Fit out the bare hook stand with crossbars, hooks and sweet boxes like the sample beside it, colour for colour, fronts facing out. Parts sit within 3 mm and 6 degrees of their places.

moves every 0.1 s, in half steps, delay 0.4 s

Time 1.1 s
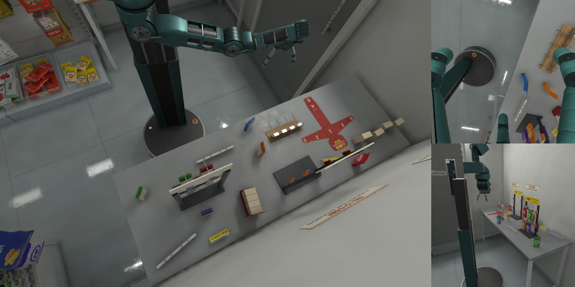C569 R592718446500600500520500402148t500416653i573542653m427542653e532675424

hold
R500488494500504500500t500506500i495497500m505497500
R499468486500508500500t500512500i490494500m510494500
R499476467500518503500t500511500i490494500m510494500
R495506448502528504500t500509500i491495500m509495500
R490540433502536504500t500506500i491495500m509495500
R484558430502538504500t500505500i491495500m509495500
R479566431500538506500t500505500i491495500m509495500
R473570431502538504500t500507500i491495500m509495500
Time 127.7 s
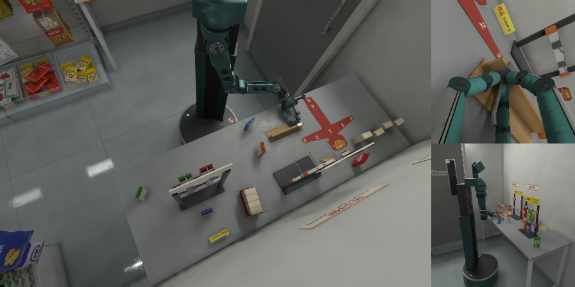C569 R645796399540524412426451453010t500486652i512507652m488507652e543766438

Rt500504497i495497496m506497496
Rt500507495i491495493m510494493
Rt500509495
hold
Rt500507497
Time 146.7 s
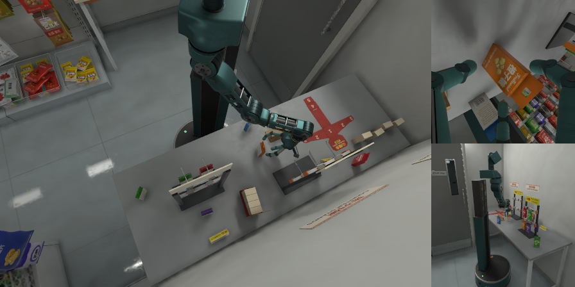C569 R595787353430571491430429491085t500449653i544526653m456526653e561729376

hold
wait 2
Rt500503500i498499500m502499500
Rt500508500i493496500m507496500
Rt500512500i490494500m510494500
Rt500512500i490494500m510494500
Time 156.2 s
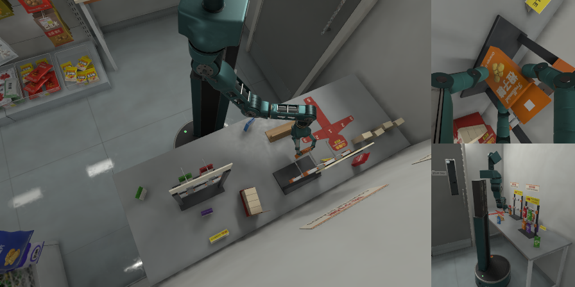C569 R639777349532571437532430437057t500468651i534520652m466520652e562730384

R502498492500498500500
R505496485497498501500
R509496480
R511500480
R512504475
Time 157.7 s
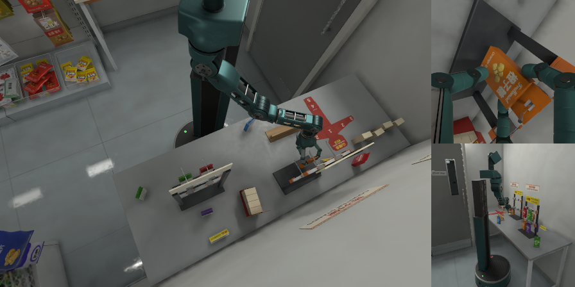C569 R646779335532570437533429438057t500468651i534520652m466520652e569722377

hold
Rt500498500i494496498m506496498
Rt500493501i499499500m501499500
Rt500488501i505503500m495503500
Rt500487501i507504500m493504500
Ri507504500m493504500
Ri504502500m496502500
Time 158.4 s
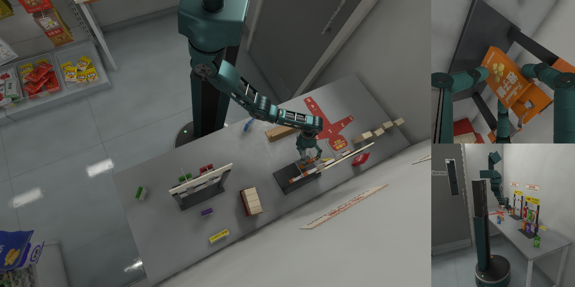C569 R646779335532571437533429438057t500467651i534520652m466520652e569722377

hold
hold
R498496506
R493492515
R484484529
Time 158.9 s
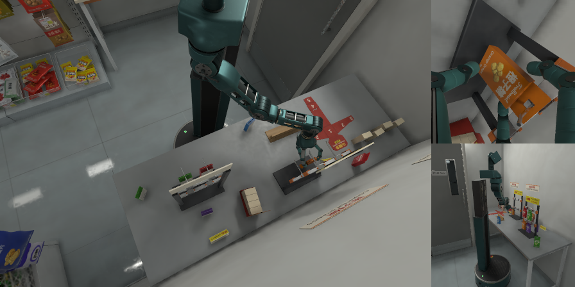C569 R646779335532570437533429438078t500453652i541524652m459524652e569722377

R476474543
R471464556
R467460561
R473470550500500500500
R486486525
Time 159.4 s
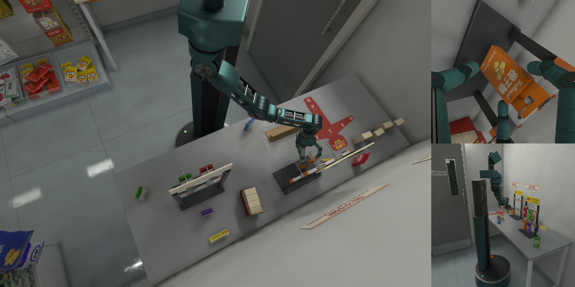C569 R645778338532571437533429438078t500453652i541524652m459524652e567724378

R496498505
hold
hold
hold
R483504513496494501500t500503500i498499500m502499500
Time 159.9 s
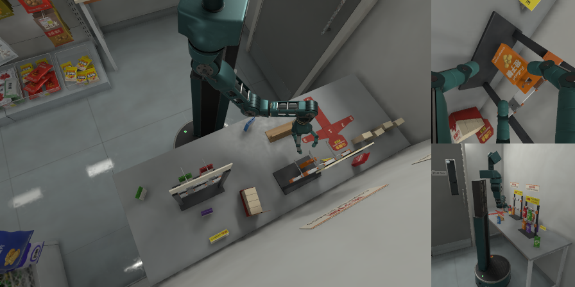C569 R638770350533571437533429438078t500453652i541524652m459524652e561731385

R465510524491486501500t500505500i496498500m504498500
R450518519487478502500
R444520503482472503500t500501500i499500500m501500500
R442518490477468505500t500503500i495497500m505497500
R444512484477468505500t500502500i498499500m502499500
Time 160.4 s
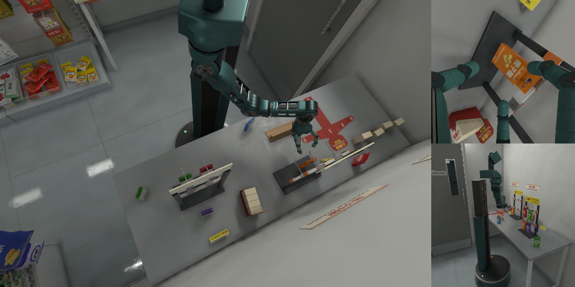C569 R637770351533570437534429439078t500453652i541524652m459524652e560732385

R447508483479468508500i497498500m503498500
R449504483478470510500i500500501m501500500
R448502485477470512500i500500501
R447498487477470512500i501500500
R447496487479472514500
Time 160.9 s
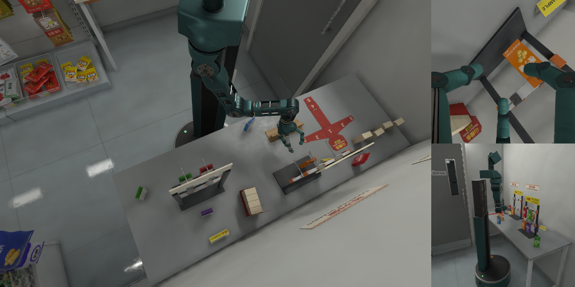C569 R624774352547561436549422461066t500458652i536521652m464521652e542743388

R449492488478472516500
R449490488477472518500
R451488488479472518500
R453486489479474518500
R455484490479474520500
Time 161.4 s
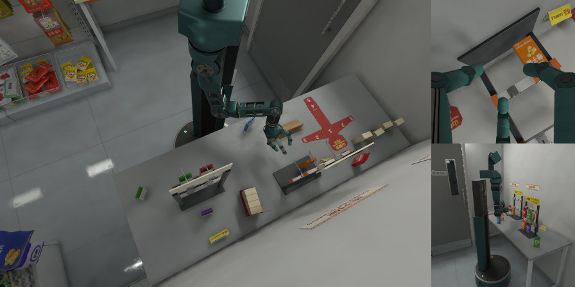C569 R611774348558555440563423492066t500459652i536521653m465520652e526748390

R454482491480476523500
R459480491481476525500
R463478490481478525500
R468474489481478525500
R474470489481480527500
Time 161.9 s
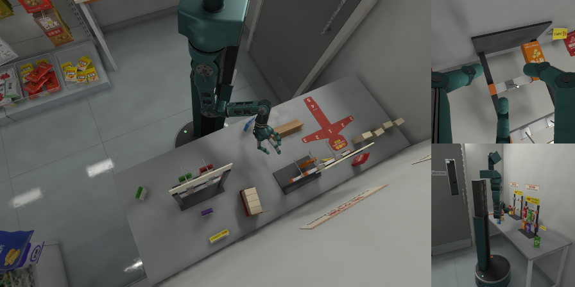C569 R599771345564554445574436522066t500459652i536521652m465520652e513750391

R481468487482480528500
R490464484484482530500
R498462480483484532500
R511460474486488536500
R518462464488492536500
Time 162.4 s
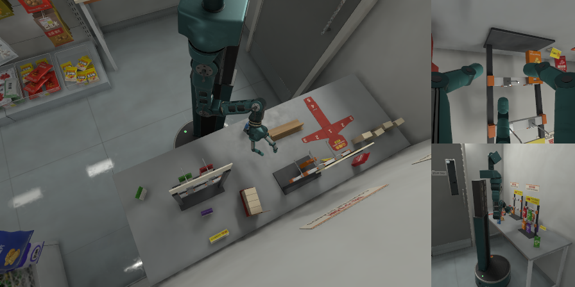C569 R589765343561560449579460547066t500459652i536521652m465520652e508750392

R524466453490496537500
R521474444492500537500
R514482433496502539500
R503490425498504539500
R492498422498506539500
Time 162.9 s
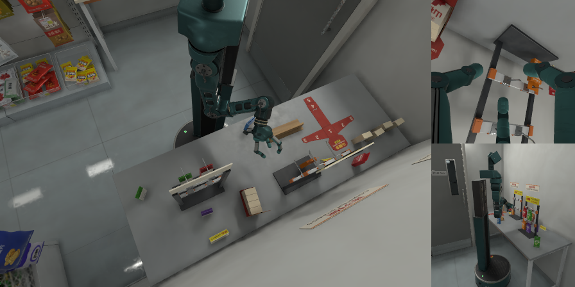C569 R589755337549570448579490561066t500459652i536521652m465520652e521749389

R482504420498508539500
R469510420500508538500
R460512422503508537500
R452516421503506537500
R447520424505506537500
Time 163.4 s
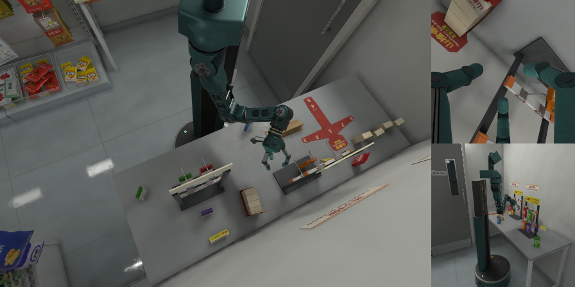C569 R591752319521580445578520559066t500459652i536521652m465520652e539743381

R439524428507506538500
R433524430508508539500
R427526432509506537500
R422528435512506535500
R416530441513506536500
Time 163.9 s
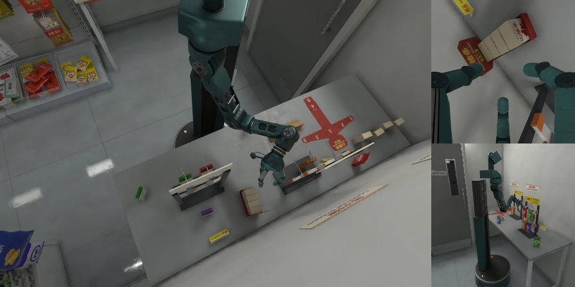C569 R579755299490584447571544555066t500459652i536521652m465520652e544738371

R411532444516506535500
R407534449517504533500
R405538456517504531500
R403540462519504527500
R407542470519504525500
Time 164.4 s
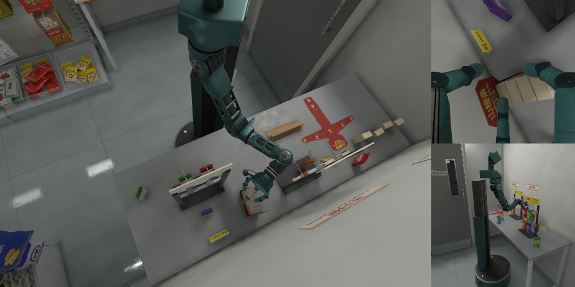C569 R559762282459580457557560557066t500459652i536521652m465520652e544735360

R423538477515502518500
R446532486509500511500
R471518493504500506500
hold
hold
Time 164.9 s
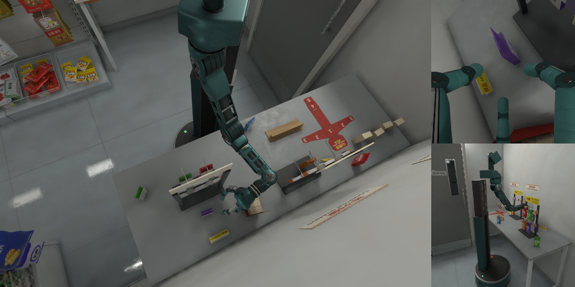C569 R534772271437572472543563565066t500459652i536521652m465520652e538733352

hold
hold
R483518494
R466536489
R455546483499500497500
